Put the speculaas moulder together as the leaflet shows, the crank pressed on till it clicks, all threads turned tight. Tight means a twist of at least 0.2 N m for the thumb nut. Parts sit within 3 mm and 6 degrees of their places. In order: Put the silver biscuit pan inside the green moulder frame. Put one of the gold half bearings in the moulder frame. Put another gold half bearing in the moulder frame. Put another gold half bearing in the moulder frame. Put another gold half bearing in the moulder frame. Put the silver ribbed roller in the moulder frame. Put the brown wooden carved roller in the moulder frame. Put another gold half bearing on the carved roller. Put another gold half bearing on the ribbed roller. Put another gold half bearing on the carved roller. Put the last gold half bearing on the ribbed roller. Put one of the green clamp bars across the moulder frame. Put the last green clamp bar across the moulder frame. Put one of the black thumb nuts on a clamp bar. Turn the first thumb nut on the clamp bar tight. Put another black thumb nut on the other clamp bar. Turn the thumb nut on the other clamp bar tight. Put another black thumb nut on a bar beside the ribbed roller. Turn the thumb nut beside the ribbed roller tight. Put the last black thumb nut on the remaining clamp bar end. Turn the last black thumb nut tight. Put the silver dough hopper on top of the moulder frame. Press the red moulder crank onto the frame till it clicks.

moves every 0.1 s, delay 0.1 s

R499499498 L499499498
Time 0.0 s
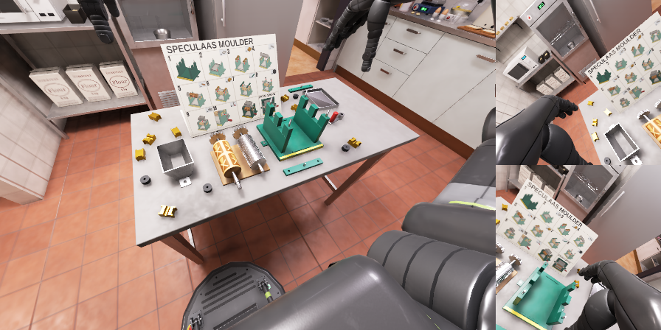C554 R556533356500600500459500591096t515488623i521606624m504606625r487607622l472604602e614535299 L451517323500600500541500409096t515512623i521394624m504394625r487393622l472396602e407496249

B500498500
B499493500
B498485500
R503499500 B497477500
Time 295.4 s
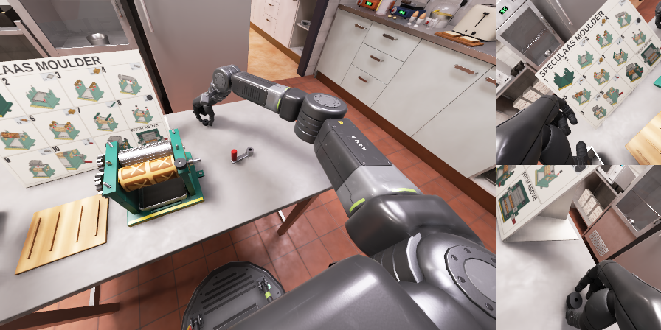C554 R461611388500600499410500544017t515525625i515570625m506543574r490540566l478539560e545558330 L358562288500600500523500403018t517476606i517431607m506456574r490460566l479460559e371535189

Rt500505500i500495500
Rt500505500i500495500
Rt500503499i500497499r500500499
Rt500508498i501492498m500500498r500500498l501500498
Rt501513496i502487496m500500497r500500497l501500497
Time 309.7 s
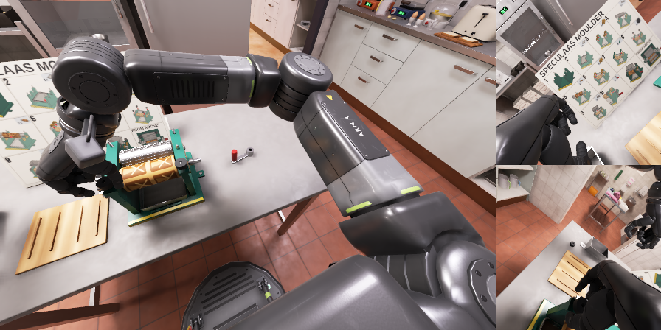C554 R433576290500600501408501460020t515522625i515570625m507544574r490540566l478539559e525539326 L359562288500600500523500403018t517476606i517431607m506456574r490460566l479460559e371535190

R490500525t499500500
R476501512t499499500i499494499
R479500488i500494499
R494498471i500498500
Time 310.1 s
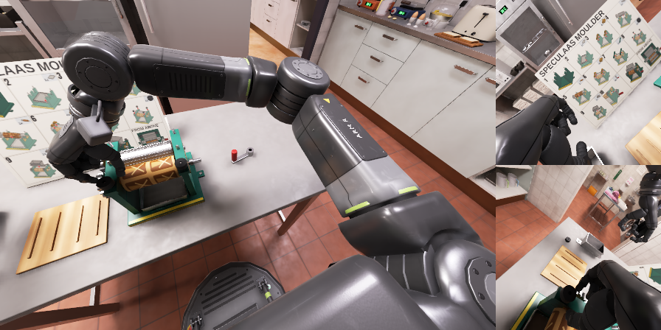C554 R428576296501600500408500460020t515523624i515571625m507544574r490540566l478539559e525541326 L358563288500600500523500403018t517476606i517431607m506456574r490460566l479460559e371535190

R513498474e505492501
R527498488i500501500
R524498510t506508500
R508499528t502502500
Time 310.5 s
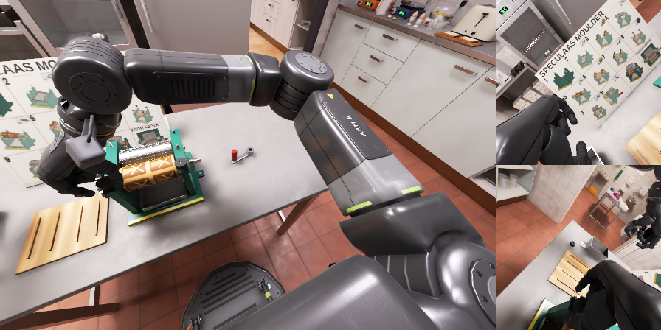C554 R433576289500600501408501460020t515522624i515571625m507544574r490540566l478539559e525538326 L359562288500600500523500403018t517476606i517431607m506456574r490460566l479460559e371535190

R490500525t500501500
R476501512t499499500i499494500
R479500488i500494500
R494499471i500498500e486492494
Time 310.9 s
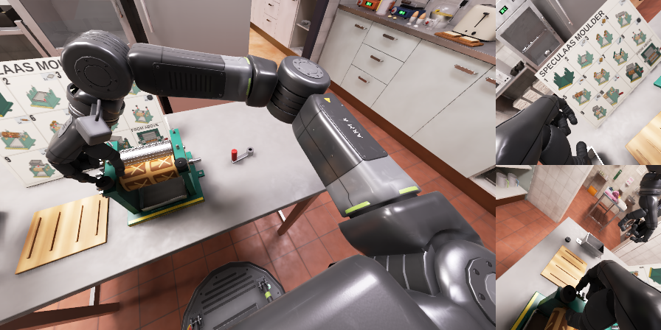C554 R428576296500600500408500460020t515523624i515572625m507544574r490540566l478539559e525540326 L358562288500600500523500403018t517476606i517431607m506456574r490460566l479460559e371535189

R508498476
R514498495t506505500
R511498509t507509500
R506499510t504507500
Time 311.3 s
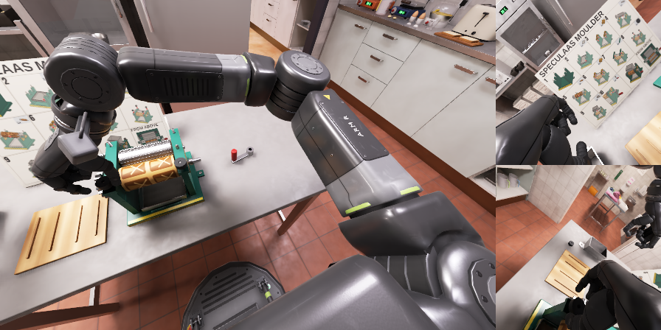C554 R430576291500600501408501460022t514521624i515570625m507544574r490540566l478539559e524538326 L359562288500600500523500403018t517476606i517431607m506456574r490460566l479460559e371535190

Rt501502500
Rt499499500
hold
R503499499
R508498495
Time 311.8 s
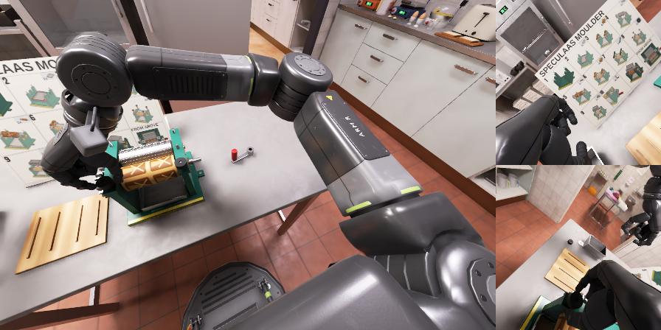C554 R430576292500600500408500460019t516523624i515570625m507544574r490540566l478539559e525539326 L359562288500600500523500403018t517476606i517431607m506456574r490460566l479460559e371535190

R513498493
R509497507
R500498523
R485499519
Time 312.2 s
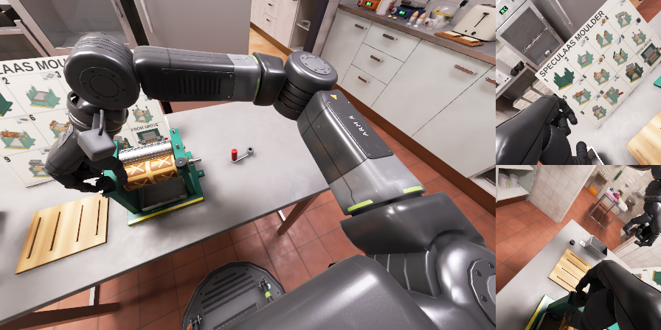C554 R433575292500600500408500460021t515523624i515573626m507544574r490540566l478539559e528539327 L359562288500600500523500403018t517476606i517431607m506456574r490460566l479460559e371535190

R477500500e476497491
R486499478
R503499469
R521499481
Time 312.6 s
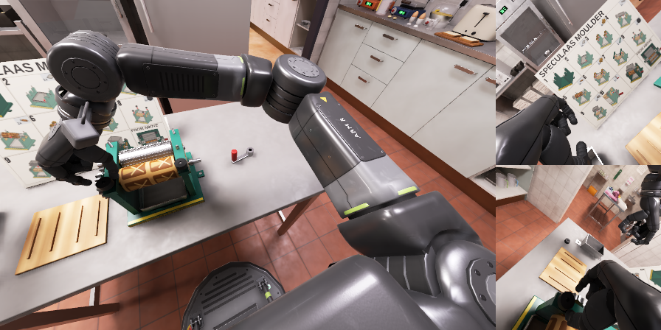C554 R427576293501600500408501460021t513521625i515571625m507544574r490540566l478539559e522539325 L358562288500600500523500403018t517476606i517431607m506456574r490460566l479460559e371535189

R528499499t507507500
R517499521
R499500529t501501500
R482500520e484499495
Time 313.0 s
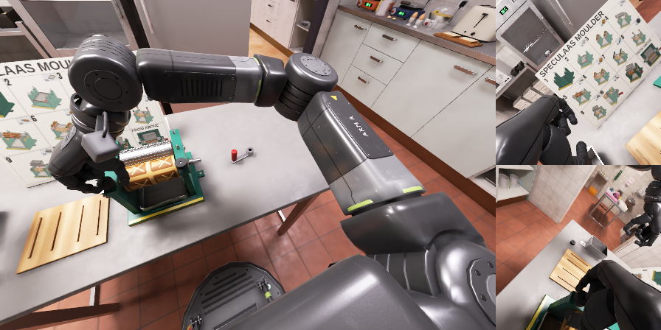C554 R434576292500600500408500460021t515523625i516574626m507544574r490540566l478539559e528540328 L358562288500600500523500403018t517476606i517431607m506456574r490460566l479460559e371535190

R475500501t499500500i499492499
R486498478i500497500
R503498469i500499500
R521498481i501500500
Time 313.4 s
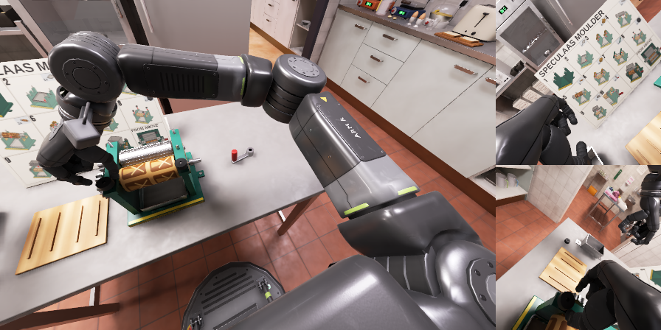C554 R427576293501600500408501460021t513522625i515570625m507544574r490540566l478539559e522539325 L359563288500600500523500403018t517476606i517431607m506456574r490460566l479460559e371535189

R528499499t508507500i500501500
R517499520
R500500529t501501500
R482500520e484499495
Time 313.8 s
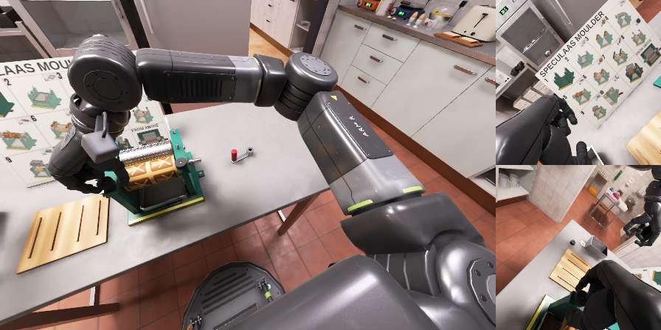C554 R434576292500600500408500460021t516523625i516574626m507544574r490540566l478539559e528540328 L358562288500600500523500403018t517476606i517431607m506456574r490460566l479460559e371535190

R475500501i499491499
R486498478i500497500
R503498469i500499500
R521498481
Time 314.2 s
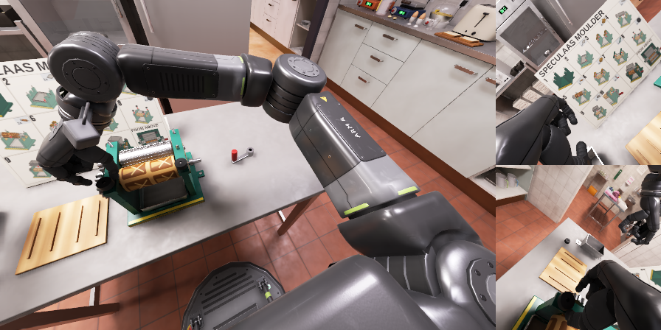C554 R427576293501600500408501460021t513521625i515570625m507544574r490540566l478539559e522539325 L359563288500600500523500403018t517476606i517431607m506456574r490460566l479460559e371535189

R528499498
R517499520t503505499
R500500529t501501500
R482500520e484499495
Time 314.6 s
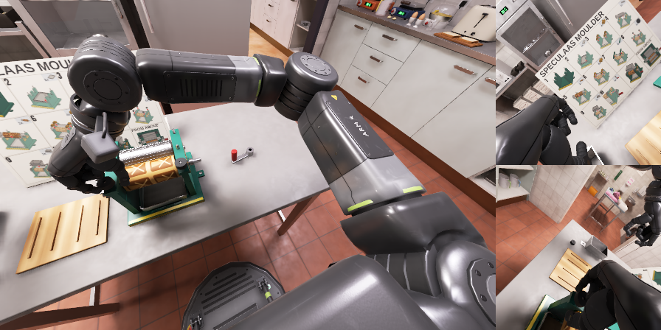C554 R434576292500600500408500460021t515523625i515574626m507544574r490540566l478539559e528540328 L358562288500600500523500403018t517476606i517431607m506456574r490460566l479460559e371535190

R476500501t500499500i500492499
R486498478
R504498470i500499500
R521498480i500501500
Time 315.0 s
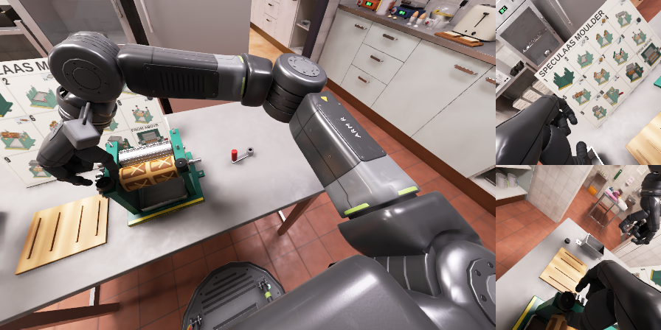C554 R427576293501600500408501460021t514521625i515570625m507544574r490540566l478539559e522539325 L359562288500600500523500403018t517476606i517431607m506456574r490460566l479460559e371535189

R528499499t506507500
R516499521
R499500530
R482500519e484500495
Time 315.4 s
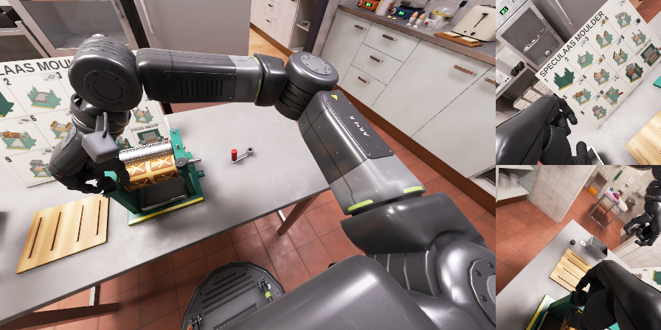C554 R434576292500600500408500460021t515523625i516574626m507544574r490540566l478539559e528539328 L358562288500600500523500403018t517476606i517431607m506456574r490460566l479460559e371535190

R476500500i500492499e475496491
R486499478t500499500e480493492
R503498470i500499500
R521498481500496500500t502501500
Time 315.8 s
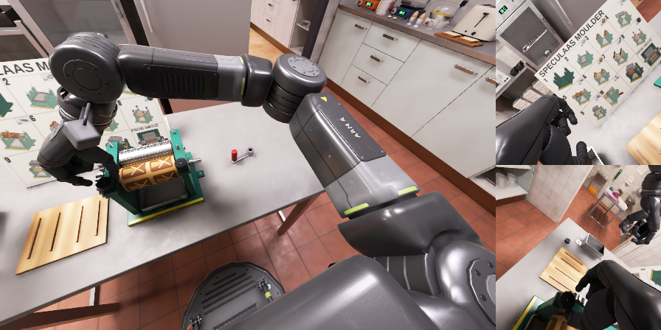C554 R427576293501600500408501460021t513522625i515571625m507544574r490540566l478539559e522539325 L359563288500600500523500403018t517476606i517431607m506456574r490460566l479460559e371535189

R528498500499493500500t507507499
R516499521500491500500t503505499
R497500529500491500500t500501500
R480500517500491500500
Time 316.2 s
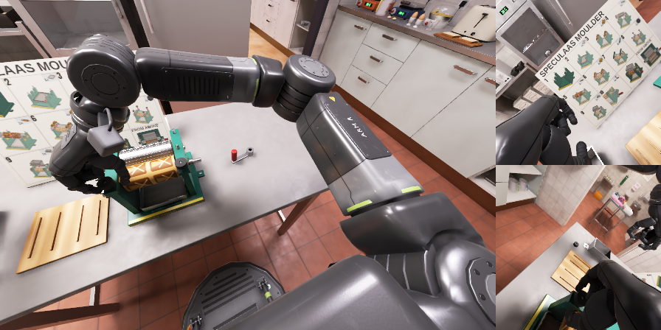C554 R434576292500600500412501453021t516523624i516574626m507544574r490540566l478539559e527541328 L358562288500600500523500403018t517476606i517431607m506456574r490460566l479460559e371535190

R476500497500491500500i499492499e470501489
R490499476500490500500i500497500e480498492
R510498471501491500500i500499500
R525499486500491501500
